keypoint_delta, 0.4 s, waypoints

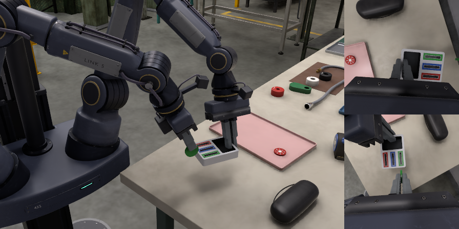R 44 493 705, 37 91 15, 38 0 -93, 4. L 158 541 777, 13 94 -32, -93 0 -38, 5. Camera 638, 0 50 86, 100 0 0

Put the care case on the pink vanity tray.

R536501514502500497499499505 L500500500505500502495500498
